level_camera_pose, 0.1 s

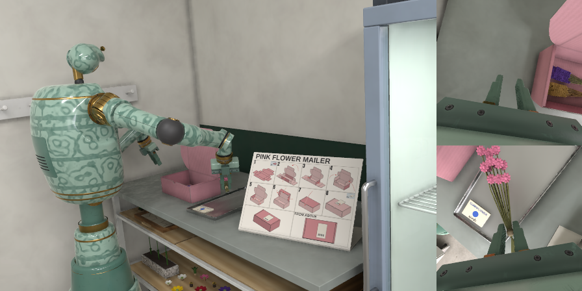R -13 519 1720, -2 96 26, 100 1 4, 16. L -361 505 2193, 34 91 25, 60 0 -80, 26. Base. Camera 635, -2 20 98, 100 9 0
R497630680498596526600501504016 L410626798534591525560500420026 B500500500

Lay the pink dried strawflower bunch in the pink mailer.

R488626688493596526598501522012
